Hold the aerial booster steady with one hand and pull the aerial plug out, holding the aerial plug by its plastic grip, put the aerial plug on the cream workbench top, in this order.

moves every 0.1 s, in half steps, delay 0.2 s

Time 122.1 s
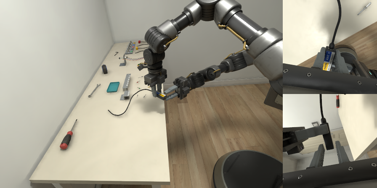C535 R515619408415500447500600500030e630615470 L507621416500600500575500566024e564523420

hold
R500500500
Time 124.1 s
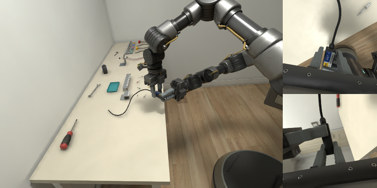C535 R512619406415500447500600500019e629615468 L507621416500600500575500566034e563523420

L485500519
L490498512
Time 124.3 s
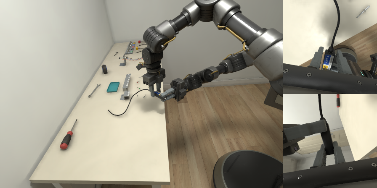C535 R512619406415500447500600500019e629615468 L505621419500600500575500566034e562524419

L496498506
hold
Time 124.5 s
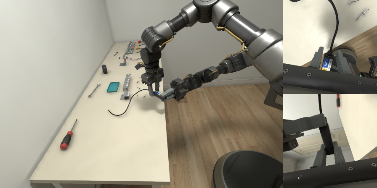C535 R512619406415500447500600500019e629615468 L504621420500600500575500566034e561524419

hold
L500500500500500500466
hold
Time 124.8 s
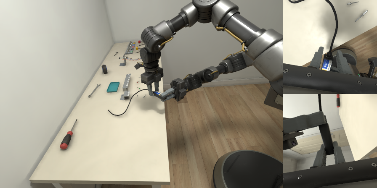C535 R512619406415500447500600500019e629615468 L503621420500600501575500566034e561524419

hold
hold
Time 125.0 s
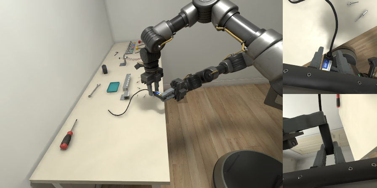C535 R512619406415500447500600500019e629615468 L503621420500600500575500566026e561524419

hold
hold
